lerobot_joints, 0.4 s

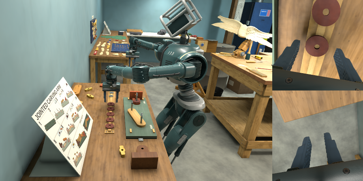R joints 127 105 -112 130 -89 105 -55, 274 -420 161, 2 -1 -100, 99 -14 2, 25. L joints 88 14 -101 83 89 -78 -27, 480 20 46, 1 0 -100, 100 -10 1, 65. Torso joints 373. Base. Camera 583 1257 631, -20 -90 -38, -98 19 6
{"right_j1.pos": 127.1, "right_j2.pos": 105.0, "right_j3.pos": -112.5, "right_j4.pos": 130.3, "right_j5.pos": -89.0, "right_j6.pos": 105.3, "right_j7.pos": -54.9, "right_grip.pos": 23, "left_j1.pos": 88.4, "left_j2.pos": 14.4, "left_j3.pos": -101.3, "left_j4.pos": 83.3, "left_j5.pos": 89.4, "left_j6.pos": -78.1, "left_j7.pos": -26.5, "left_grip.pos": 59, "t1.pos": 373.4, "forward.pos": 0.0, "left.pos": 0.0, "turn_left.pos": 0.0}

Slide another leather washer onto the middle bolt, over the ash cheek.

{"right_j1.pos": 127.1, "right_j2.pos": 105.0, "right_j3.pos": -112.5, "right_j4.pos": 130.3, "right_j5.pos": -89.0, "right_j6.pos": 105.3, "right_j7.pos": -54.9, "right_grip.pos": 23, "left_j1.pos": 86.3, "left_j2.pos": 13.2, "left_j3.pos": -102.0, "left_j4.pos": 81.7, "left_j5.pos": 87.9, "left_j6.pos": -76.7, "left_j7.pos": -26.5, "left_grip.pos": 53, "t1.pos": 373.4, "forward.pos": 0.0, "left.pos": 0.1, "turn_left.pos": 0.0}
